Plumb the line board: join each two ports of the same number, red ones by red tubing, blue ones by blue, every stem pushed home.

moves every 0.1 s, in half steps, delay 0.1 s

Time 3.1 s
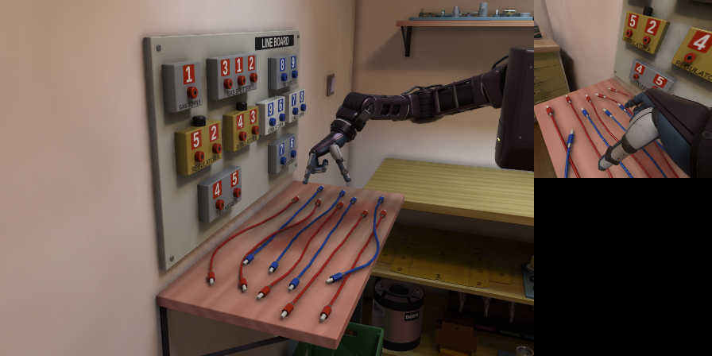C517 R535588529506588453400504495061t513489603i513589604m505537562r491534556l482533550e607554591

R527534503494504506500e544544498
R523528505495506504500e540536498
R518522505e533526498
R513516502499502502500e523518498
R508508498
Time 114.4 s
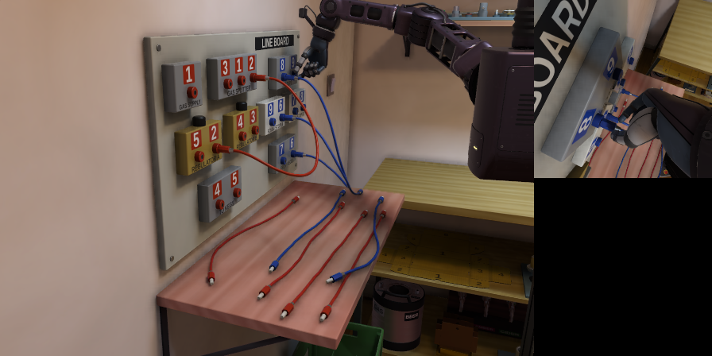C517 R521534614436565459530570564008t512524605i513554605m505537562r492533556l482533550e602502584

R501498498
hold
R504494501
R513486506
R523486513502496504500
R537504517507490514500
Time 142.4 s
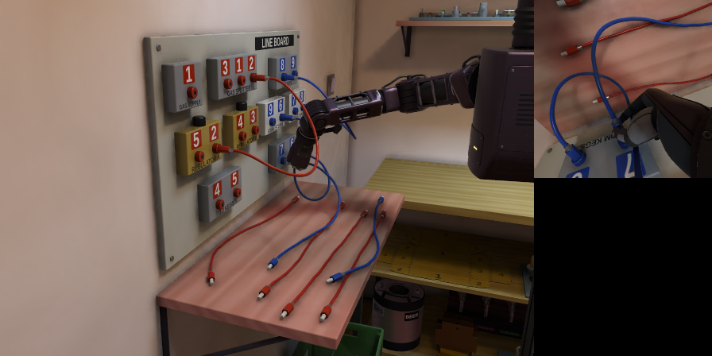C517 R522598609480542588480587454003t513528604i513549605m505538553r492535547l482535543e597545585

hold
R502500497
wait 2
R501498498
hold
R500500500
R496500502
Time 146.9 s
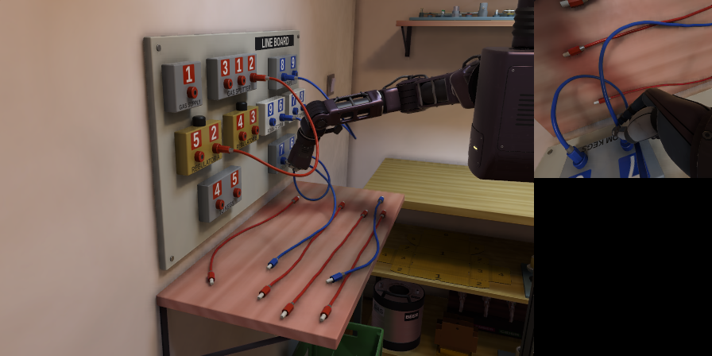C517 R522599610479543588482587453000t513530605i514546606m506537562r492534555l482533550e597546586

Ri500496499
Rt501516494i502485494m500500499r500500499l500500499
Rt502525489i504475488m500500497r500500497l500500498
Rt503530485i506470484l501500498
Rm500500497l501500498
Rm500500497r500500498l501501498
Rr500500498
R498500499m500500497r500500498l500500498
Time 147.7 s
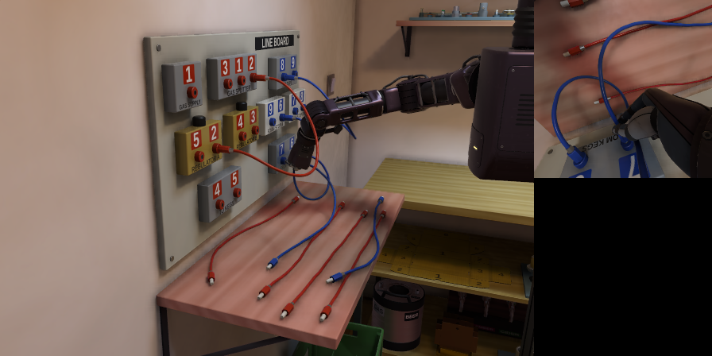C517 R522599610479543588481587454000t514533605i514544606m506537558r492534552l483533547e597546586

R491500503r500500498l500500498
R481498507m500500498r500500498
R475498509m500500498r500500498l500500498
R469498511r500501498l500501498
R470500509m500501498
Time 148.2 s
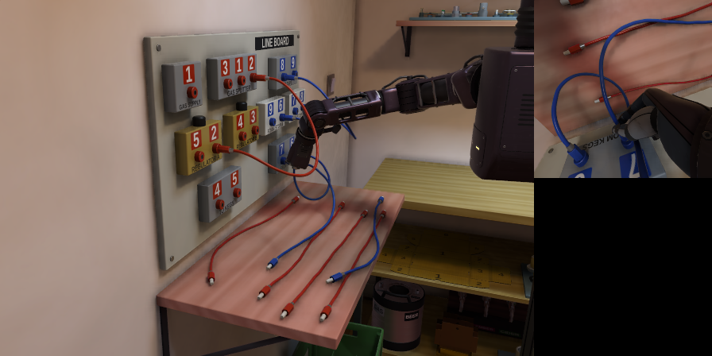C517 R522599611480543588482587454000t514533605i514544606m506537555r492534549l482533545e595546585

R473500508
Rr499501499l500501499
hold
hold
Rr500501499
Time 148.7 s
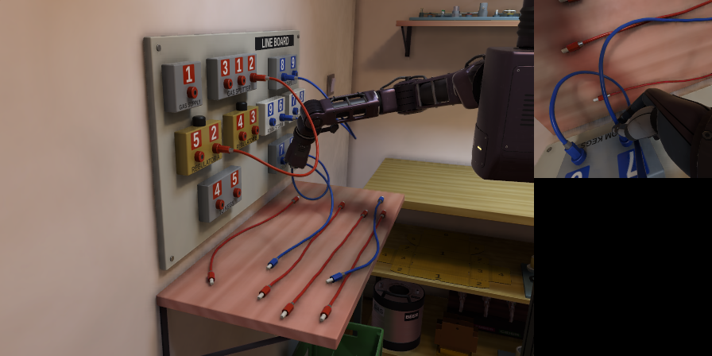C517 R520599611480543588482587454000t514533605i515544606m506538553r491535547l482535543e593547584

hold
R482502505
R489502502
R497502498
R502502497
R505500496
hold
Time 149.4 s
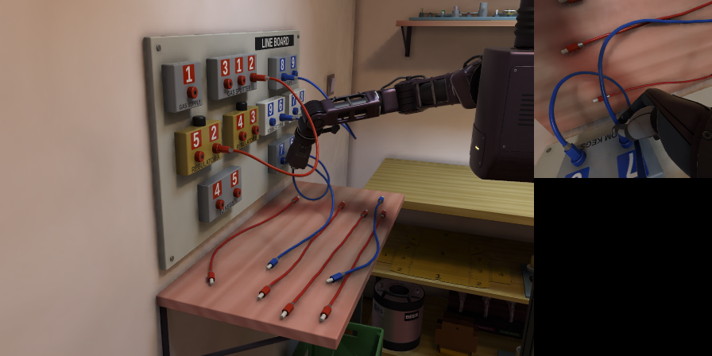C517 R521599611479543588482587454000t514533605i514544606m506538553r491536547l482535542e595546585

hold
hold
hold
Rt502521490i504480490m500500502r500500501l500500501
Rt500505496i501497497m500499506r500499503l501499505
Rt499491499i499511499m500500507r500499505l501499504
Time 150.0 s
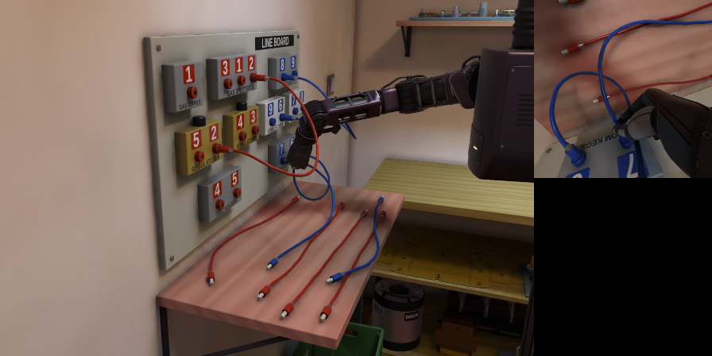C517 R521599611479543588481587454000t514533605i514544606m506538554r492536547l482535543e596546585

Rt499489500i499513500r500499504l501498506
Rt500488500i499513499m500500502
Rt500491500i499507500m499500502r500500502
Rt500494499i500502500
R501498496i500499501r500500502l500500501
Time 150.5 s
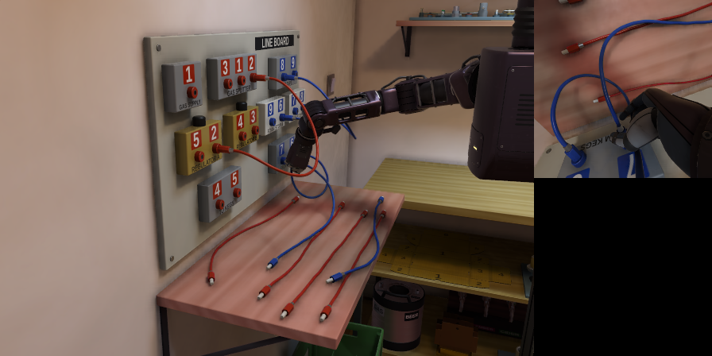C517 R521599611479543588482587453015t513520604i513558605m505537560r492535552l482533549e596546585

R501492484t500498500m500500501
R504484469499504502500t500500501
R515478448492514509500r500500501
R533480428485526516500t500502501m500499501
R547488414478534522500t500503500
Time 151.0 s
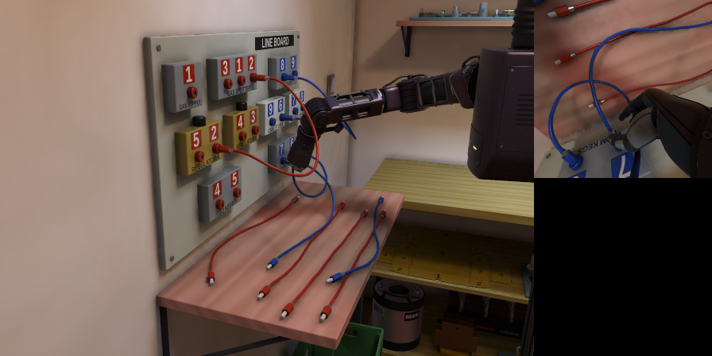C517 R523596603483545588475584452016t513518605i513557606m505537561r492535554l482533550e597545586

R559494404473538523500r500499501
R562498399469542525500t500502500
R559502400467542524500
R553510398465542524500t500501500
R549518398462542525500
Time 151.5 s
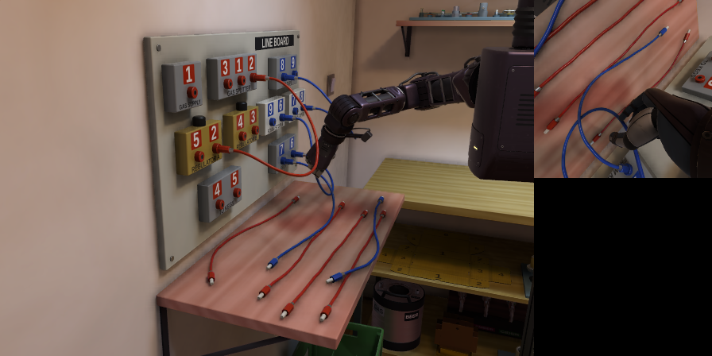C517 R538596579500564577442562448013t513521605i513557606m505536562r492534555l482533550e607544588

R540530397459544526500
R529540399458542523500e509518497
R515552402457542522500e500528493
R502558410456542523500
R488560413456542523500
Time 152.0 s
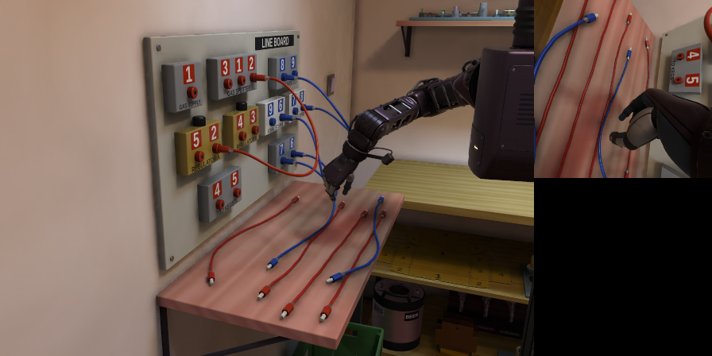C517 R546607553508588547413529459012t513522605i513557606m505536562r492534555l482533550e610548587

R476554417455540521500
R458546422455540518500
R445536427455540518500
R432522436453540517500
R425512443452540514500
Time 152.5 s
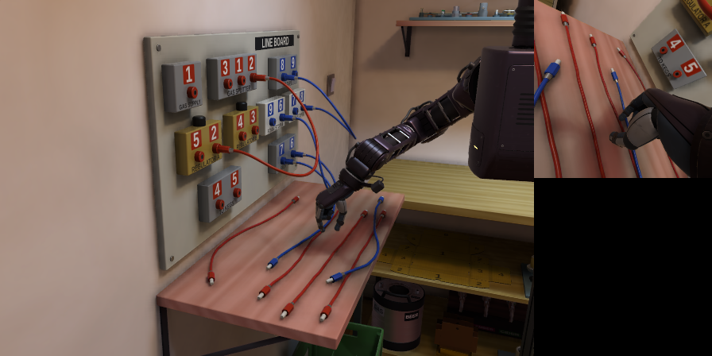C517 R536619531501600506401502488012t513522605i513557606m505536562r492534555l482533550e606564580

R418508453453542512500
R417508459453542510500e468548457
R420514469456540509500e471544457
R422518477457540507500
R437522490463534505500
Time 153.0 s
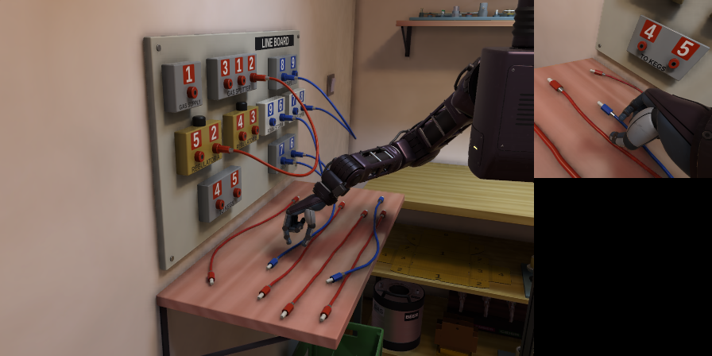C517 R515622520487594467403496526012t513522605i513557606m505536562r492534555l482533550e598577569

R455522496473526504500
R474514500484514502500
R491506499494506501500
hold
hold
